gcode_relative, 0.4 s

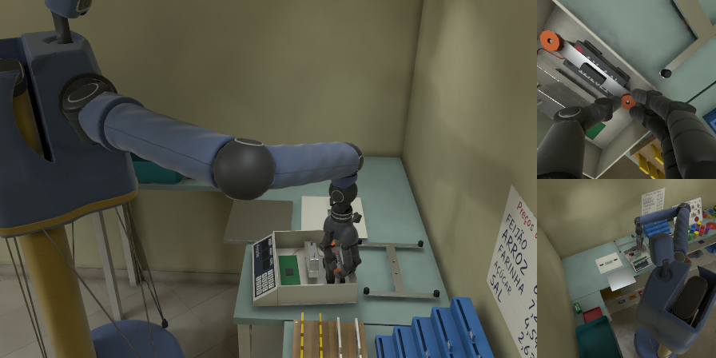R 625 -598 88, 0 0 -100, 21 -98 0, 12, tips 0 -19 176, 15 16 177, -15 15 176. Base. Camera -79 -1553 1048, 39 78 -49, 89 -45 -1

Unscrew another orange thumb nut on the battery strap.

G91 G1 X0.5 Y-0.8 Z1.4 A0.1 B-0.2 C-1.6 S11.0
M100 (thumb) 0.0 -2.3 0.5
M100 (index) 0.0 1.5 0.0
M100 (middle) 0.0 1.2 -0.7
